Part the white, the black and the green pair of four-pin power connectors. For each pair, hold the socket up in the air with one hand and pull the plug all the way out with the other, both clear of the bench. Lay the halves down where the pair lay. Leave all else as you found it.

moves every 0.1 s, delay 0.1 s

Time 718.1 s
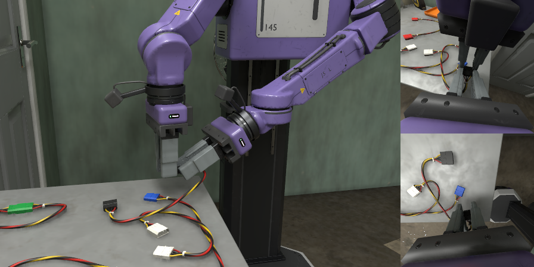C517 R482573419500600500463500593020e524459461 L488574421420550468463500593022e594505477

hold
hold
hold
L500500500499500500512
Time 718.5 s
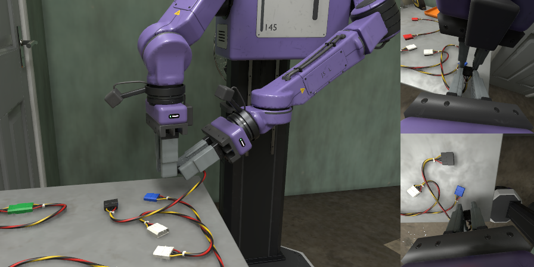C517 R482573419500600500463500593020e524459461 L488574421420550468463500593022e594505477

hold
hold
L500500501500500500500
L501499501
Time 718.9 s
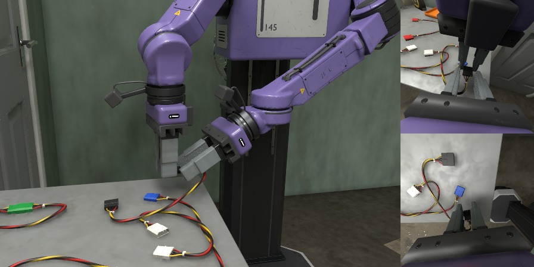C517 R482573419500600500463500593020e524459461 L487574421420550468463500593034e595506477

L502496501
R499499500 L505492502
R497497499e494496499 L509485504
R492495497500498500500e489494498 L513480505
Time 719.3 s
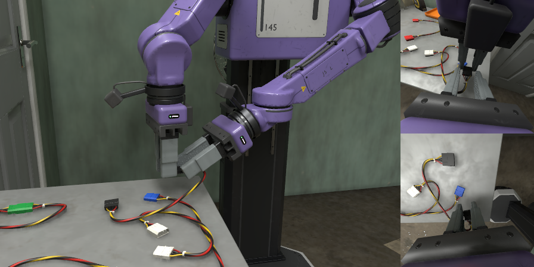C517 R482573419500600500463500593020e524459461 L488572421420550468463500593034e595504476

R486493493500493500500 L515476506
R479492488500486500500 L514476506
R474492482500476500500 L511480505
R470493477500467500500 L508486504
